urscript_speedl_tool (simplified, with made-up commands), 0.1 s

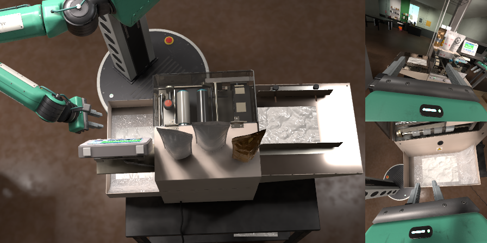R -374 1665 609, 54 84 9, 14 2 -99, 31. L 260 1459 1050, 0 7 -100, -99 -11 -1, 110. Camera 2668, -5 94 34, 100 5 0

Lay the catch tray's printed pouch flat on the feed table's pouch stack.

right: speedl(in_tool([-0.038, 0.029, 0.168, -0.08, -0.55, 0.20]), a=5)
right: rq_move(182)
left: speedl(in_tool([-0.001, -0.005, 0.005, 0.00, 0.00, 0.00]), a=5)
left: rq_move(0)
